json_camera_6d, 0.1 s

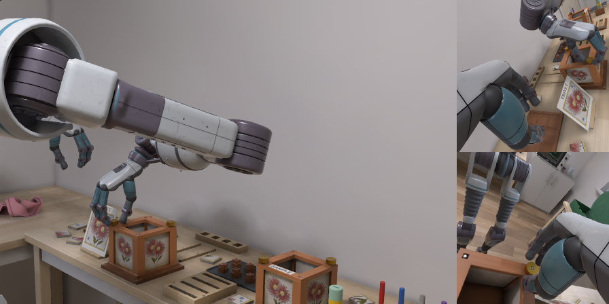R -326 189 1694, -7 98 17, -88 2 -48, 28, tips 21 34 153, 34 82 154, 9 82 155. L -500 34 1896, 15 97 17, -98 14 11, 36, tips 22 -30 153, 34 -87 155, 9 -86 154. Base. Camera 652, 2 -98 -18
{"right": {"position": [-0.326, 0.189, 1.694], "rotation": [0.473, 0.180, -0.863, -0.878, 0.018, -0.478], "gripper": 0.028, "thumb": [0.021, 0.034, 0.153], "index": [0.034, 0.082, 0.154], "middle": [0.009, 0.082, 0.155]}, "left": {"position": [-0.500, 0.034, 1.896], "rotation": [-0.083, 0.181, -0.980, -0.985, 0.136, 0.108], "gripper": 0.036, "thumb": [0.022, -0.030, 0.153], "index": [0.034, -0.087, 0.155], "middle": [0.009, -0.086, 0.154]}, "base": [0.000, 0.000, 0.000]}

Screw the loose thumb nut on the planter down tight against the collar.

{"right": {"position": [-0.325, 0.189, 1.694], "rotation": [0.488, 0.171, -0.856, -0.871, 0.027, -0.491], "gripper": 0.027, "thumb": [0.021, 0.034, 0.154], "index": [0.034, 0.082, 0.154], "middle": [0.009, 0.082, 0.154]}, "left": {"position": [-0.499, 0.033, 1.894], "rotation": [-0.083, 0.182, -0.980, -0.985, 0.137, 0.108], "gripper": 0.036, "thumb": [0.022, -0.030, 0.153], "index": [0.034, -0.086, 0.155], "middle": [0.009, -0.086, 0.154]}, "base": [0.000, 0.000, 0.000]}
